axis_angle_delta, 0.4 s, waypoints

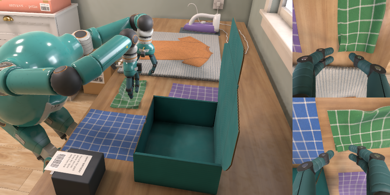R 507 40 832, 4 1 -100, -24 97 0, 34, tips 0 -26 145, 12 25 147, -12 25 147. L 467 249 831, -1 -1 -100, -97 -24 1, 35, tips 0 26 145, 12 -25 146, -12 -25 146. Base. Camera 953 -783 1382, -36 77 -53, 91 42 0

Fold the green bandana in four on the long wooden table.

right position: -0.2 -0.2 0.6; rotation: 0.25 -0.97 0.04 0.2; gripper: 3.4; thumb: 0.0 -0.1 0.0; index: 0.0 0.0 0.0; middle: 0.0 0.0 0.0
left position: 0.0 0.1 0.6; rotation: 0.16 0.98 0.14 0.1; gripper: 3.4; thumb: 0.0 0.0 0.0; index: 0.0 0.0 0.0; middle: 0.0 0.0 0.0
